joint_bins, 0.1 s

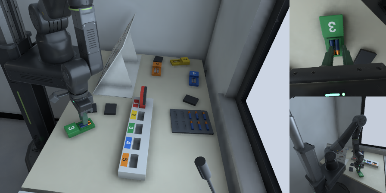R joints 38 55 118 0 6 97, 273 -246 36, 0 0 -100, -72 70 0, 20. Torso joints 536. Base. Camera 593 -806 675, -11 76 -64, 98 19 5

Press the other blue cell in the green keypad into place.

123 124 134 128 126 141 139 128 128 128 128
